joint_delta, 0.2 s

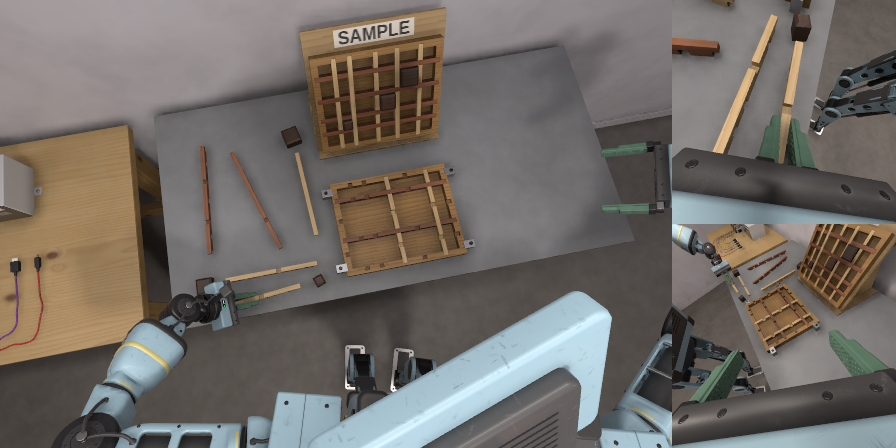R joints 78 46 -30 69 -69 102 -57, 531 -314 350, 5 82 -58, 100 -9 -3, 110. L joints 63 101 -96 111 -41 39 -102, 256 436 36, 22 -61 -76, -94 -34 0, 11. Torso joints 507. Base. Camera 231 212 1113, 22 2 -98, 7 -100 0

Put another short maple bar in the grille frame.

R500500500499500500499500 L493540557572464484615489 B500500500
